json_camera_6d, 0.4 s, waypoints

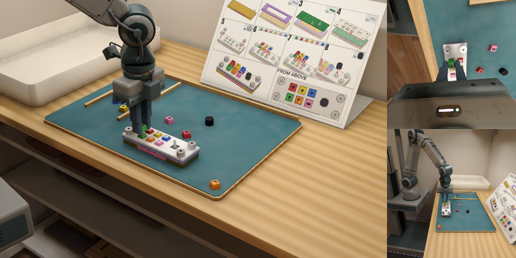R -112 -8 1145, 0 86 51, 61 -41 68, 17. Camera 1428, 0 -86 -52
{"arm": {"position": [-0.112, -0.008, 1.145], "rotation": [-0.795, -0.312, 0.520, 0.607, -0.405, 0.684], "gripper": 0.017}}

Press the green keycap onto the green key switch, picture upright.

{"arm": {"position": [-0.112, 0.000, 1.151], "rotation": [-0.795, -0.313, 0.520, 0.607, -0.405, 0.684], "gripper": 0.010}}
